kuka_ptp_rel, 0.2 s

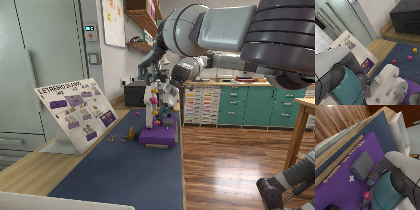R joints 129 41 -103 110 73 -46 -24, 765 -41 83, 53 -19 -83, 4 98 -20, 31, tips 21 23 153, 22 94 155, 9 54 93. L joints 130 31 -85 95 74 -70 43, 819 -24 249, 1 0 -100, -91 42 -1, 0, tips 30 -55 100, 26 -60 154, 8 -55 93. Torso joints 387. Base. Camera 683 716 354, 12 -96 -27, -99 -13 0

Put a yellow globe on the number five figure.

R: PTP_REL {A1 0.31, A2 0.35, A3 0.36, A4 0.75, A5 0.17, A6 -0.33, A7 0.36}
R: GRIP(20.2)
R: SET_thumb({thumb_x 0.0, thumb_y 6.8, thumb_z 0.0})
R: SET_index({index_x 0.0, index_y -5.2, index_z 0.0})
